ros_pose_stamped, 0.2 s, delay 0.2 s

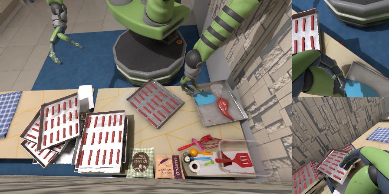R 570 14 588, 0 81 -59, 100 -4 -6, 118, tips 15 -28 141, 23 110 144, 6 110 144. L 194 595 411, -25 57 -79, -31 72 62, 34, tips 15 -16 147, 23 -66 144, 6 -65 144. Camera 648 750 1117, -28 -41 -87, -72 69 -9
right_pose: {position: {x: 0.5696, y: 0.0140, z: 0.5882}, orientation: {x: -0.652, y: -0.609, z: -0.307, w: 0.331}}
right_gripper: {position: 0.1181}
right_thumb: {thumb_x: 0.0151, thumb_y: -0.0277, thumb_z: 0.1408}
right_index: {index_x: 0.0232, index_y: 0.1102, index_z: 0.1438}
right_middle: {middle_x: 0.0062, middle_y: 0.1104, middle_z: 0.1438}
left_pose: {position: {x: 0.1935, y: 0.5951, z: 0.4112}, orientation: {x: 0.192, y: -0.925, z: -0.320, w: 0.070}}
left_gripper: {position: 0.0344}
left_thumb: {thumb_x: 0.0147, thumb_y: -0.0164, thumb_z: 0.1468}
left_index: {index_x: 0.0228, index_y: -0.0662, index_z: 0.1439}
left_middle: {middle_x: 0.0063, middle_y: -0.0655, middle_z: 0.1435}

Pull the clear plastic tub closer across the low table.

right_pose: {position: {x: 0.5695, y: 0.0138, z: 0.5883}, orientation: {x: -0.652, y: -0.609, z: -0.308, w: 0.331}}
left_pose: {position: {x: 0.2059, y: 0.5856, z: 0.4710}, orientation: {x: 0.192, y: -0.925, z: -0.320, w: 0.070}}
left_gripper: {position: 0.0347}
left_thumb: {thumb_x: 0.0148, thumb_y: -0.0161, thumb_z: 0.1468}
left_middle: {middle_x: 0.0063, middle_y: -0.0656, middle_z: 0.1435}
